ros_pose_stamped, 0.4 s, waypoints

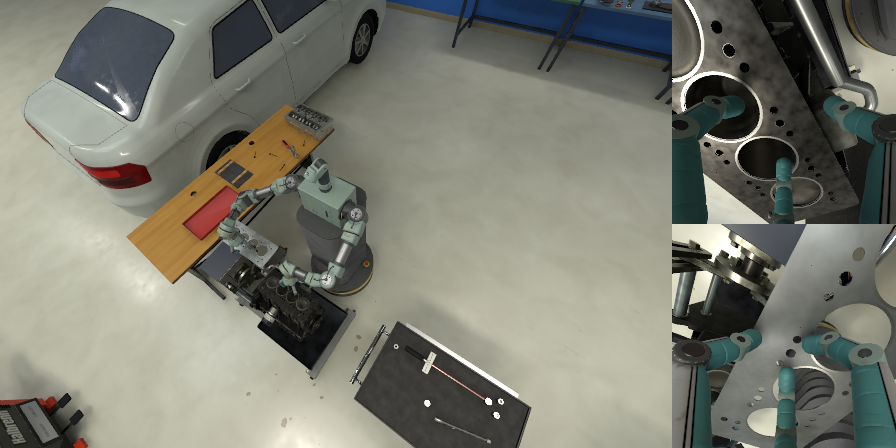R 483 -382 959, 0 0 -100, -100 0 0, 41, tips 0 -33 145, 22 16 144, -21 16 144. L 488 -4 817, 17 0 -98, -98 0 -17, 85, tips 0 50 146, 43 -25 146, -44 -25 147. Base. Camera 684 645 2515, -36 -34 -87, -57 82 -9
right_pose: {position: {x: 0.4830, y: -0.3821, z: 0.9595}, orientation: {x: 0.707, y: -0.707, z: 0.001, w: 0.000}}
right_gripper: {position: 0.0411}
right_thumb: {thumb_x: 0.0000, thumb_y: -0.0326, thumb_z: 0.1454}
right_index: {index_x: 0.0216, index_y: 0.0161, index_z: 0.1443}
right_middle: {middle_x: -0.0207, middle_y: 0.0158, middle_z: 0.1443}
left_pose: {position: {x: 0.4878, y: -0.0043, z: 0.8174}, orientation: {x: -0.705, y: 0.704, z: -0.062, w: 0.062}}
left_gripper: {position: 0.0848}
left_thumb: {thumb_x: 0.0000, thumb_y: 0.0505, thumb_z: 0.1465}
left_index: {index_x: 0.0434, index_y: -0.0250, index_z: 0.1462}
left_middle: {middle_x: -0.0438, middle_y: -0.0254, middle_z: 0.1466}
base: {forward: 0.0000, left: 0.0000, turn_left: 0.000}

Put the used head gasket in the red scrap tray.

right_pose: {position: {x: 0.4829, y: -0.3821, z: 0.9600}, orientation: {x: 0.707, y: -0.707, z: 0.001, w: 0.001}}
right_gripper: {position: 0.0261}
right_thumb: {thumb_x: 0.0000, thumb_y: -0.0203, thumb_z: 0.1413}
right_index: {index_x: 0.0119, index_y: 0.0069, index_z: 0.1392}
right_middle: {middle_x: -0.0112, middle_y: 0.0066, middle_z: 0.1392}
left_pose: {position: {x: 0.4889, y: -0.0041, z: 0.8104}, orientation: {x: -0.705, y: 0.704, z: -0.062, w: 0.062}}
left_gripper: {position: 0.0851}
left_thumb: {thumb_x: 0.0000, thumb_y: 0.0504, thumb_z: 0.1465}
left_index: {index_x: 0.0437, index_y: -0.0251, index_z: 0.1462}
left_middle: {middle_x: -0.0443, middle_y: -0.0257, middle_z: 0.1464}
